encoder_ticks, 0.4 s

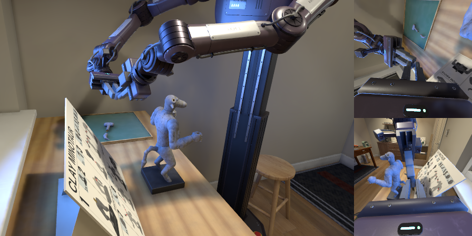R joints 38 61 -72 75 -12 52 35, 531 -227 255, 33 91 -23, 94 -31 13, 14. L joints 56 -4 -57 41 -63 4 98, 533 -197 269, -11 -79 -60, 21 57 -79, 11. Torso joints 945. Base. Camera 1006 368 474, -76 -55 -36, -61 79 8
2476,2740,1234,2902,1909,2641,2444,14,2687,2001,1401,2513,1332,2089,3161,11,945,0,0,2048

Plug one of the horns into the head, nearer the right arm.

2476,2743,1234,2906,1910,2638,2439,27,2681,2005,1404,2525,1336,2081,3167,0,945,0,0,2048
